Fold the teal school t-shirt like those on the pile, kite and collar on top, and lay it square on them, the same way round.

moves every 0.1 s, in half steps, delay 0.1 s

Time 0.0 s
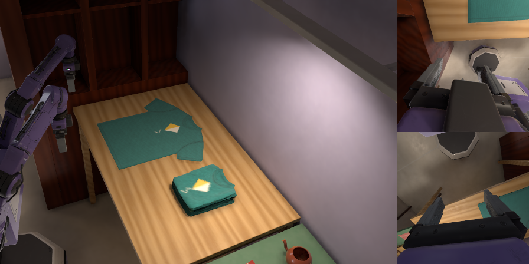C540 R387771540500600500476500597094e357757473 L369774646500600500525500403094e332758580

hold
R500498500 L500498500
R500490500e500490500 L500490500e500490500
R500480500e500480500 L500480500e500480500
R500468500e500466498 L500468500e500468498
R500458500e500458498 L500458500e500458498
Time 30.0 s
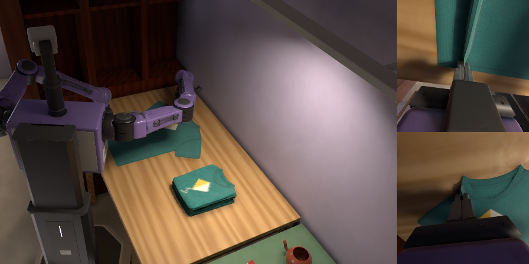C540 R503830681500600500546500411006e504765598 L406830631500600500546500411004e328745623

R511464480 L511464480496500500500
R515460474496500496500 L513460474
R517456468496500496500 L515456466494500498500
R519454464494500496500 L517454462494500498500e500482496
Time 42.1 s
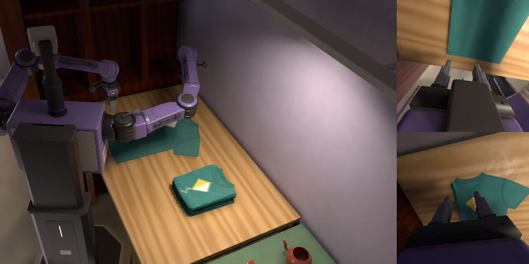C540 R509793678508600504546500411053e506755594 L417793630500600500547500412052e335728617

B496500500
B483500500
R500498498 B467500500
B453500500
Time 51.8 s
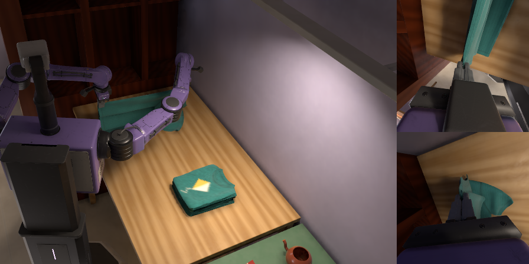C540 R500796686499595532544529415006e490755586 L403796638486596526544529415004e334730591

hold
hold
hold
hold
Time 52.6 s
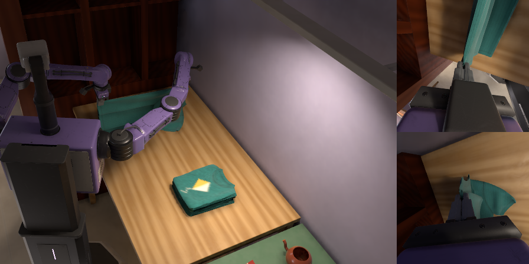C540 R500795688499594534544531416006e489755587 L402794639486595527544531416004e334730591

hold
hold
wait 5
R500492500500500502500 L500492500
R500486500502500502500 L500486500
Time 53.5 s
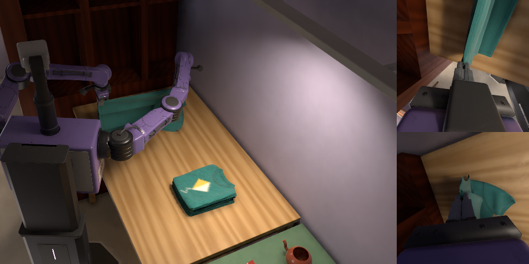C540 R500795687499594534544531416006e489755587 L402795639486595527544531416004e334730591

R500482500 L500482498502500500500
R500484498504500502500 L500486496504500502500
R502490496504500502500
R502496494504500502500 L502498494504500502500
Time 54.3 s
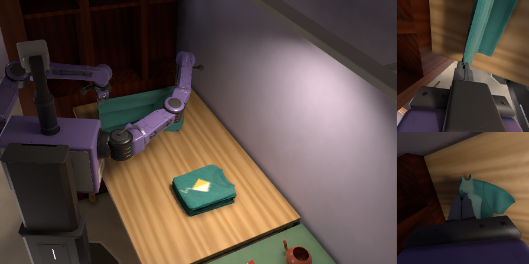C540 R500792686497593537543535417006e493755583 L403792638484594531544535417004e335727589

R508506482506500504500 L508506482506500504500
R508510482506500504500 L508510482506500502500
R508514482508500504500 L508512482506500504500
R511516480508500504500 L509516480508500504500
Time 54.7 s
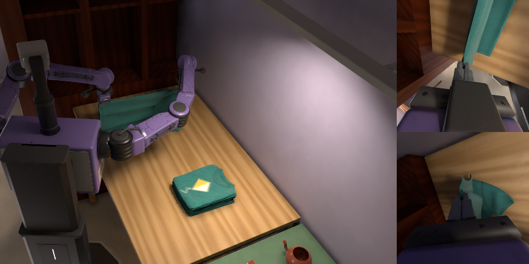C540 R502793683495591540543538418006e498756578 L404793635482592534543538418004e337726588

R511518478508500504500 L511518478508500504500
R511520478506500504500 L511520478508500502500
R511520478506500504500 L511520480506500502500e514504498
R509520480506500502500 L509522480506500502500e514506500
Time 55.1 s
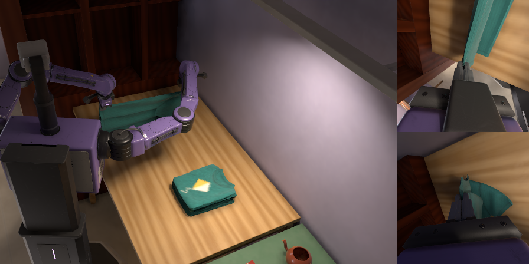C540 R504796680493589544542543420006e504758572 L406796632480590538542543420004e339725587

R509522480506500502500 L508524482504500504500
R508522482506500502500 L508524482506500504500
R510526482506500504500 L509526480
R510528482 L509526480506500502500
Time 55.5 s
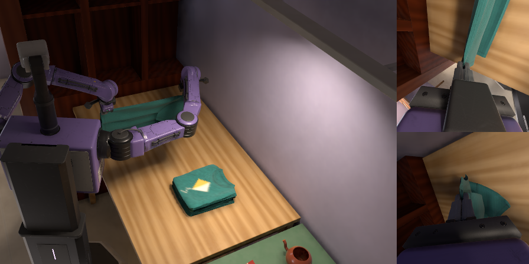C540 R505800676492588547541546421006e507760567 L408800628478589541541546421004e342726587

R508528482506500502500 L508526482
R508526484504500502500 L506526484504500502500
R504518490 L504518490
R502508496502500502500
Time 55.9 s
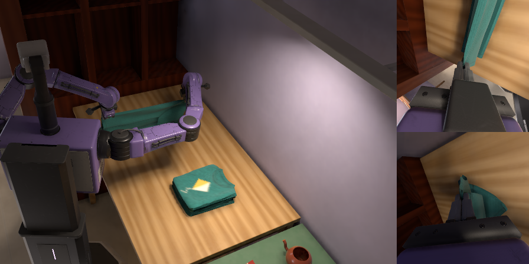C540 R507805673490586550540549423006e510761562 L409805625477587543541549423004e345726586

L500502498
hold
hold
hold
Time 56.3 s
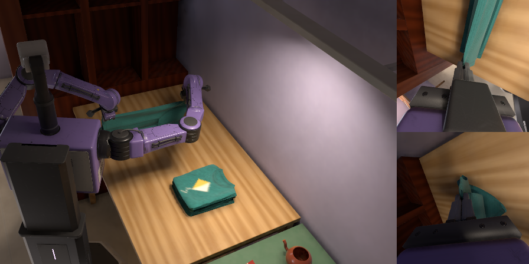C540 R507806673490586550540550423006e510761561 L410806625477587544540549423004e346727586

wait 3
L500500500502500500500
Le492518512
R500500498 Le479544527
Le469572541
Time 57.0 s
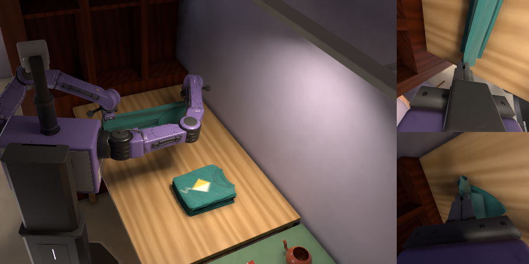C540 R507806673489586550540550423006e510761561 L410806625477587544540550423004e346727586

R500500500 Le469588543
Le471594537
Le481598530
Le485600522
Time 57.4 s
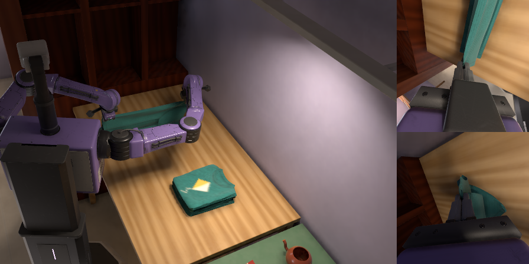C540 R507806673490586550540550423006e510762561 L410806625477587544540550423004e340740593

Le492606516
R500504498e500506498 L500506498e498592508
R504516492502500500500 L502518492502500502500e506568500
R506530484504500502500 L506532484504500502500e514542496
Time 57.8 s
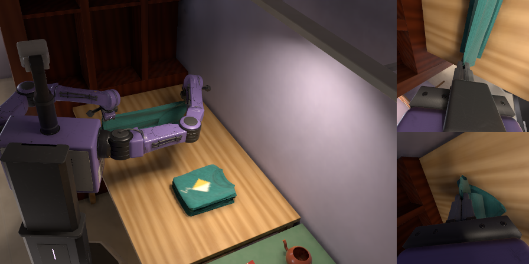C540 R508806673489586550540550423006e510761561 L410806625477587544540550423004e338757596

R511536480506500502500 L511534480506500504500
R511536478506500502500 L511536478506500504500
R511536480506500502500 L509536478506500502500
R511534480 L509534480506500502500
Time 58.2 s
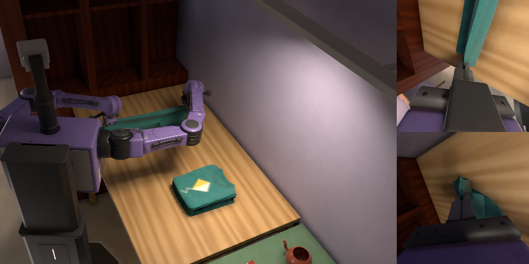C540 R509812670489584553539553425006e513763556 L411812622475585547539553425004e341763595

R511532480504500502500e509512476 L511532480e516520494
R511530480504500502500 L511530480504500502500e516518494
R511528480 L511530480
R511524480502500502500 L511526478502500502500
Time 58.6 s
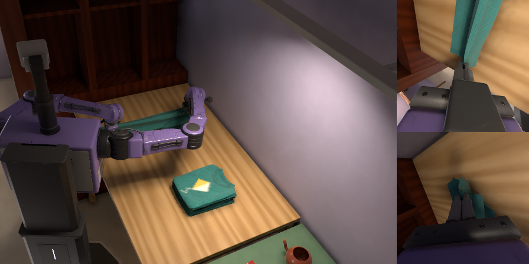C540 R511818666488583555539555426006e514765552 L413818618474583549539555426004e344766594

R509524478502500502500 L511524478
R511522478 L509522478502500502500
R511522478 L511520478502500500500
R513520478502500502500 L511520478
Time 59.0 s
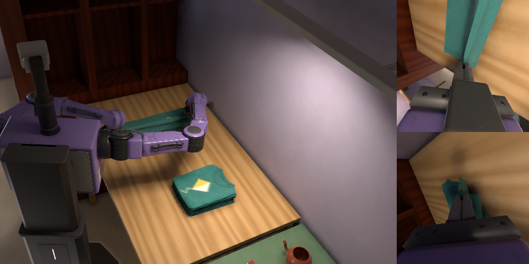C540 R513822663487582556538556427006e515764549 L415822615473583550538556427004e347767593

R511518478 L511520478502500500500
R509516478 L511518478e514512492
R511516480502500500500 L511516480
R511516480 L509514480
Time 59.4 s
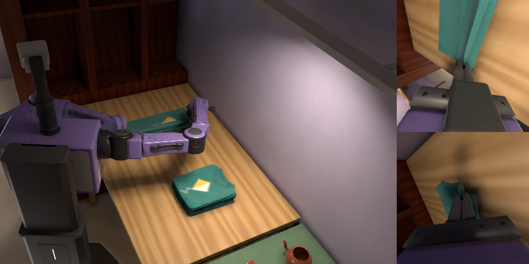C540 R514825660486581556538557427006e516764546 L417825611473582551538557427004e349768592

R508516482 L508516482
R508514482 L508514482
R508514482 L508514482
R508514484 L506512484e510512494
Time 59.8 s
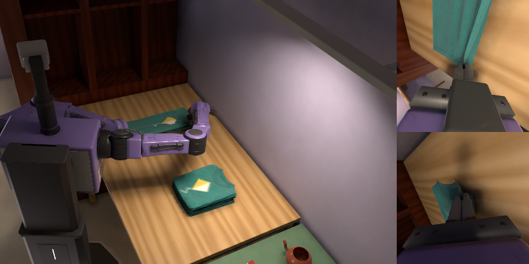C540 R516828656486581557538558427006e516763544 L418828608473582551538557427004e351769591

R508512484 L506514484e506516494
R508512484 L506512484e510522492
R506510484 L508512484e510516492
R506510486 L508510486e506510494
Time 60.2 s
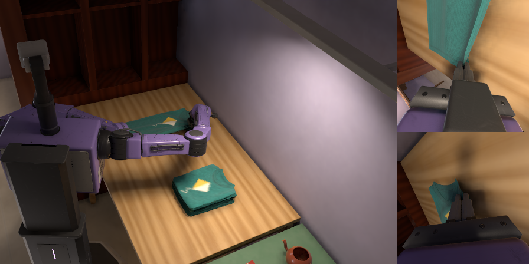C540 R518830654486581557538557427006e517763542 L420830605473582550538557427004e352772590

R506510486 L506510486e508508494
R506508488 L504508488
hold
hold
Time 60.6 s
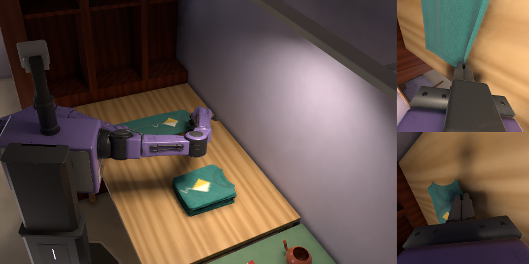C540 R519832651486581557538558427006e517762540 L421832603473582551538557427004e354773589

hold
L500500500
hold
R500500500500500500512 L500500500500500500514
R500498500 L500498498
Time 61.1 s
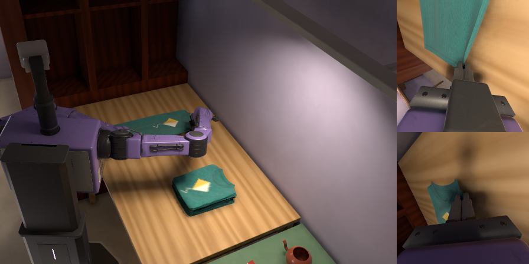C540 R519832651486581557538558427006e517762540 L421832603473582551538557427006e354773589

R500496498500500500509 L500496498
R500494498 L502494496
R502494496498500498500 L502494496498500500504
R502494496 L502494496
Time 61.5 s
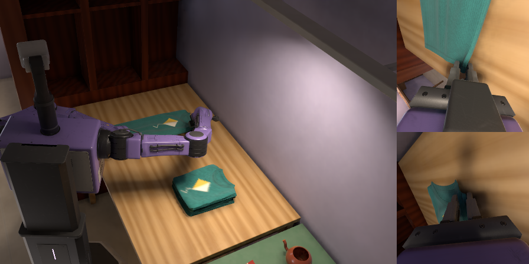C540 R519832651486581557538557427021e517762540 L421832602473582551538557427022e354773589

R502494494496500498504 L502494494496500498500
R504492490494500496500 L504492490494500496500
R508486484490500494500 L506488484490500494504
R513480478488500492500 L509482478488500494500
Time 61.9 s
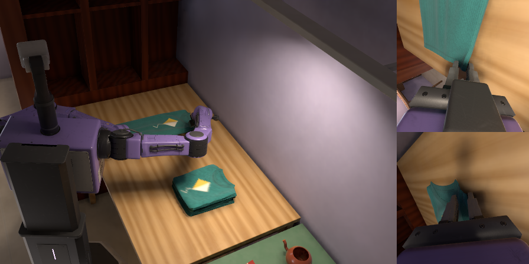C540 R520831649488583555539555426025e517762539 L422830601475584548539555426026e354772589

R513476476484500492505 L511478476484500492504
R511474478482500492500 L511474478482500492500
R506470484480500493505 L510470484480500489504e488502506
R502464490478502493500 L508464492480500489500e484500508
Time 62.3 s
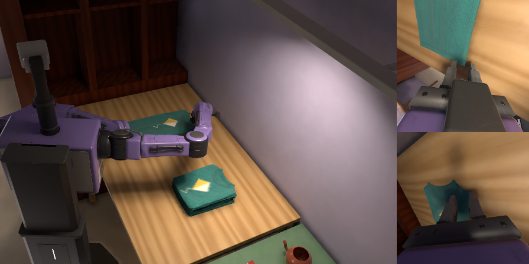C540 R522827646492588547541546421035e518761538 L424827597479589540541546421034e353771590

R498456494476502493505 L506458500478500489506e480496509
R492448498474504495500 L504450508478500489500e482492510
R490444500472506495505 L504442514476500487505
R486440502472506495500 L502440518476500487500
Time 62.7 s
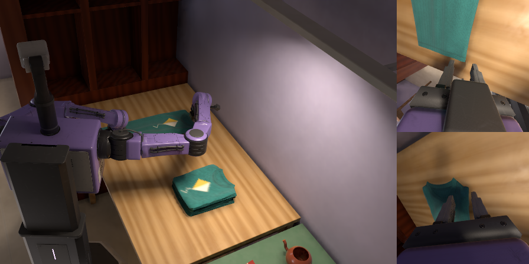C540 R522819644495594535542533415045e517761541 L425819597485595529544533416046e350770591

R486440502474508495504 L501440520478500487503
R484442502476508497500 L499444524480500489500e486486508
R482446502478510497503 L501446526482500492503e488486506
R478446503478512499500 L499448532482500492500e492492504
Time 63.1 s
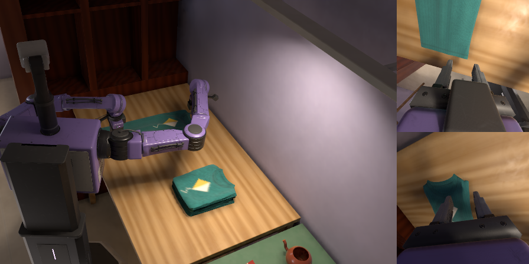C540 R519809644499598520538519409052e515761549 L425809601492598516546518413051e347768593

R476448503480514499500 L497450536482500492503e490478506
R472448503480514499500 L495450542484500492500e492468506
R470450503480516499504 L493450546486500492500e492464506
R468450503482518500500 L495448550486500494500
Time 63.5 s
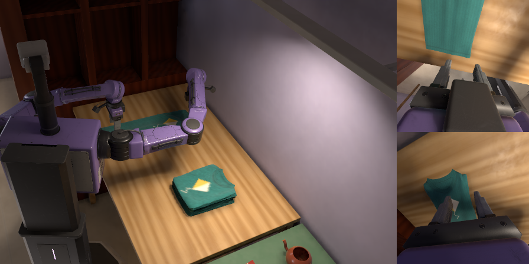C540 R515800645500600509531508405056e513760556 L425800607497600506546507412054e345764594

R472456503484518502500 L493456546488500494500
R482472504 L495472532
hold
hold
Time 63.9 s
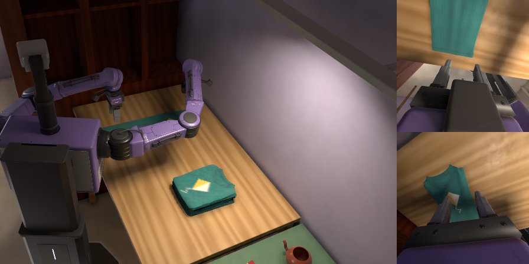C540 R511793646500600500522500402056e509756563 L424794614500600500546500411054e345759594

R500500498
hold
B500500498
B501500491
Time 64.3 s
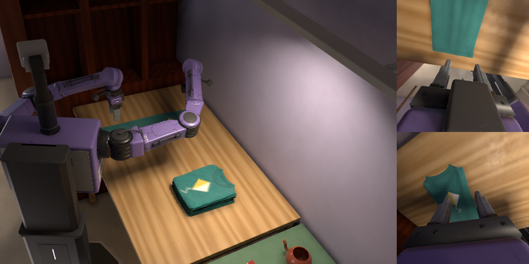C540 R511793645500600500522500402056e509756563 L424793614500600500546500411054e345759594

B503500479
R502500498 L502500498 B506500466
B508500453
R504500498 B510500443
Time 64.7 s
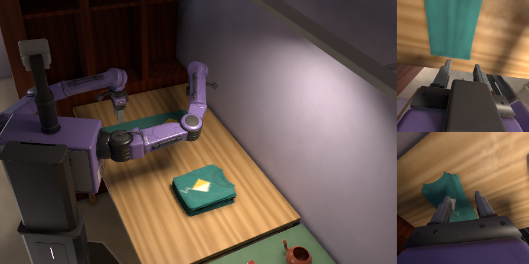C540 R519793638500600500515500401056e512756558 L431793613500600500540500409054e349759597

R502500498 L502500500 B511499433
Re500506498 B513499426
R502500498 L502500498 B513499420
R502500498 B514499418
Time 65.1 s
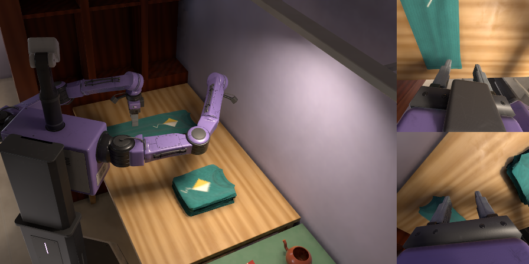C540 R545793611500600500494500400056e520757533 L453794606500600500519500402054e371760609

B514499416
B514499417
B514499420
B513499425
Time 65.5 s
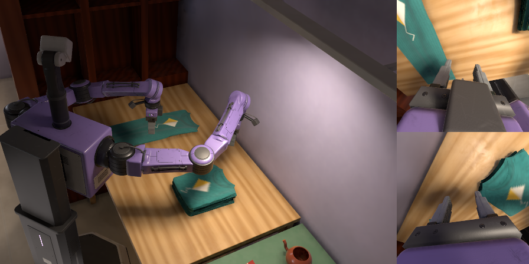C540 R563793581500600500473500404056e523757513 L471794595500600500499500400054e389760613

B512499431
B510499440
L498498500 B508499451
R498498502 B506500463
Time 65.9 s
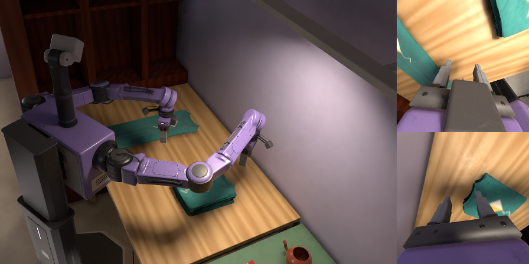C540 R574794551500600500456500410056e521757490 L486794581500600500481500402054e410760615

R498498504 B504500475
L498500504 B502500487
R498500506 L498500504
hold
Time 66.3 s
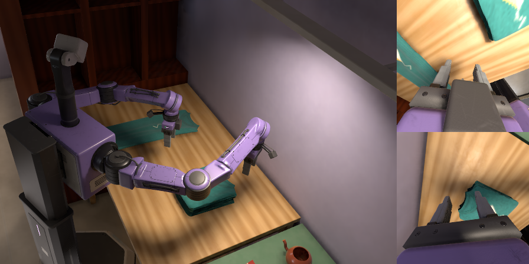C540 R576794541500600500450500413056e519757482 L490793577500600500474500403054e418759615

hold
hold
hold
R463500529500506500500 L483500538500510500503
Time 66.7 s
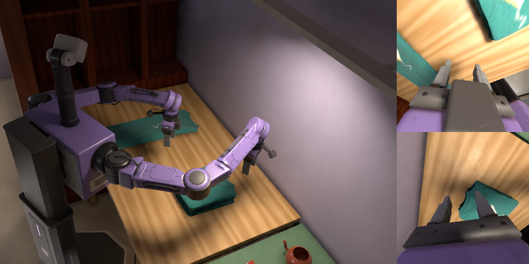C540 R575794541500600500450500413056e519757482 L490793577500600500474500403054e418759615

R424500558500512500500 L468500575500520500500e462516557
R394498583500518500500 L453500607500526500500e446524577
R386498589500518500500 L449500613500528500500e442528572
R390500585500518500500 L451502609500528500500e442522566
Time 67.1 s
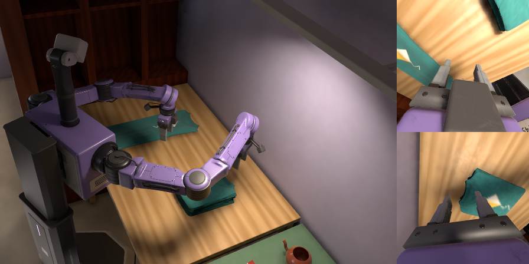C540 R563793551501600500444500417056e519756481 L485793589501600500464500407057e413761622

R394502581500518502500 L457502605500528502500e440502562
R398502579500518502500 L457504601500528502500e440502556
R398502579500516502500 L457502601500526502500
R400502577500516502500 L457504597500526500500e445502545
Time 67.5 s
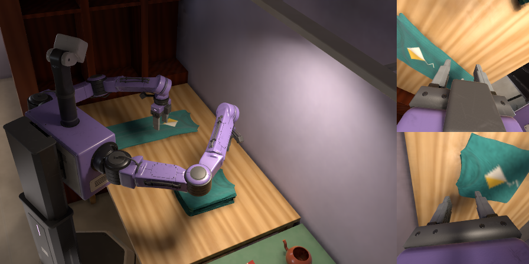C540 R546794565500600500436500423056e520755486 L477794606500600499449500414057e403764633

R402502573500516500503 L460504593502524500500
R406502572500516500500e505494556 L462504589502524500500
R410502570502514500500e503492554 L464504585502524502500
R412504568502514502500e500494560 L464506583500522502500e455506525
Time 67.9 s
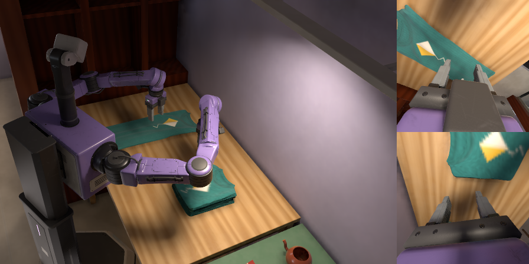C540 R527794579501600500428500430059e521753497 L470794624500600500436500423057e391765642

R416504566502514502500e498492560 L466508581500522502500e457500523
R418504564500512502500e496492564 L468506577500520500500
R422504562500512500500e494492562 L470506573500520500500
R424506560500512500500 L470506567500518500500e464504515
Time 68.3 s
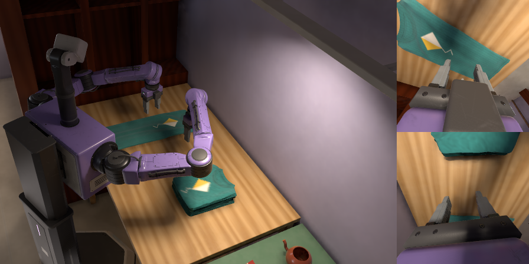C540 R514795589500600500424500435059e520752504 L465796636500600500427500431057e386766645

R426506558500512500500 L472508565500518500500e468504513
R430506556500510500500 L472508561502516500500e468498513
R433504554502510500500 L474508557502516500503e472496511
R437506550502510500500 L477508553502514500500e474498509
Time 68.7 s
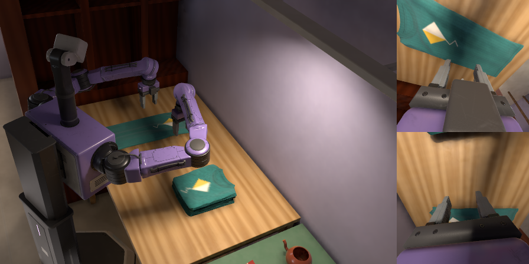C540 R502796599500600499419500441059e519751516 L460797647500600500421500439057e380767647

R439506548502510500500 L479508551500514500500e482508506
R443506546500510500500 L481508546500512500500
R445506547500508500500 L483510542500512500500
R449508543500508500500 L483510538500510500500
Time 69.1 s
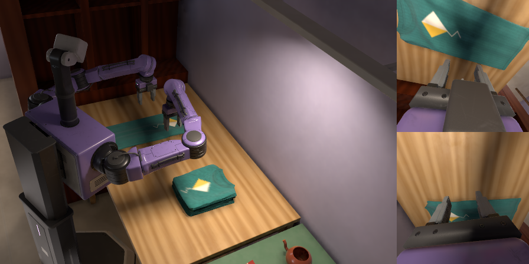C540 R492797607500600500416500446059e515749526 L456798656500600500416500446060e376767648

R451510541502506502500 L485512534500510500500
R457510537502506500500 L487512530500508500500e488500504
R459510537502506500500 L489510526500508500500e488496504
R463510535500506500500 L491510520502506500500e490494504
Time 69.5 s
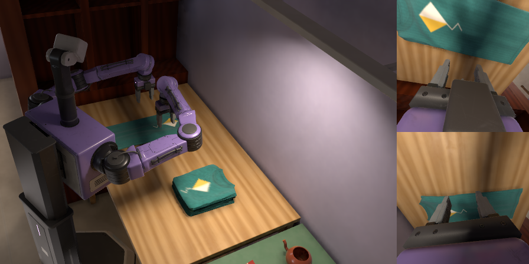C540 R483799614500600500414500449059e511748534 L453801662500600500413500451060e374769649

R465510533500506500500 L494510516e494500502
R467510529 L496512510500504500500e496508500
R471510527502504500500 L498514508500502500500
R475510525 L498516504
